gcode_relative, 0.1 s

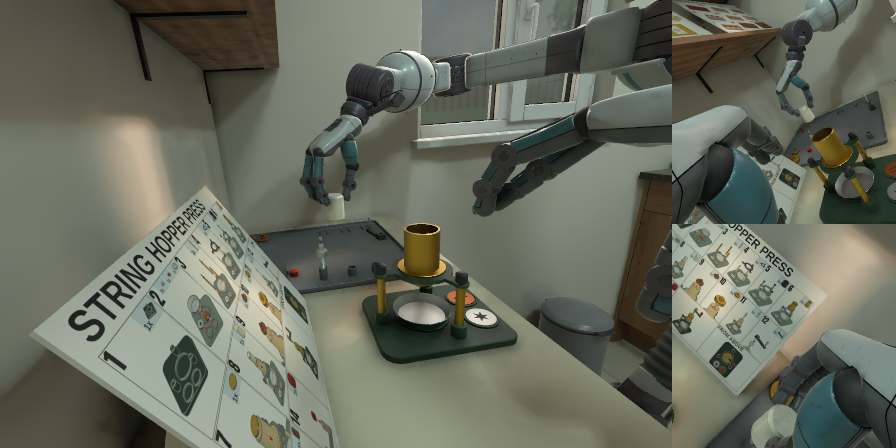R 732 -216 207, 1 0 -100, 91 42 1, 33, tips 22 30 153, 33 83 154, 9 84 154. L 536 192 233, 26 -36 -90, -51 73 -45, 119, tips 21 14 152, 30 -130 154, 6 -130 154. Base. Camera 742 435 344, -1 -95 -30, -100 4 -7

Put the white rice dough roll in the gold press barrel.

T1 G91 G1 X-13.2 Y17.8 Z6.9 A0.0 B0.0 C0.7 S18.0
